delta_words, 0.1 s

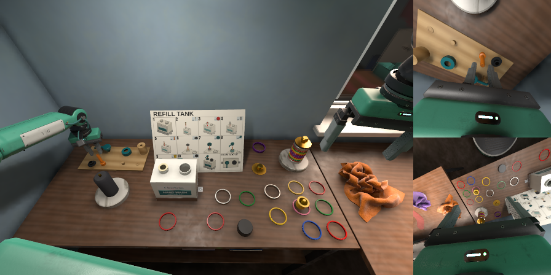R 305 277 243, 0 100 0, -98 0 19, 110. L -510 641 543, -1 100 -1, -96 -1 -29, 26. Base. Camera 749, 0 71 70, 100 0 0

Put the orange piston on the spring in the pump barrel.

R right 0 L down 17 away 1 tipaway 0 B500500500
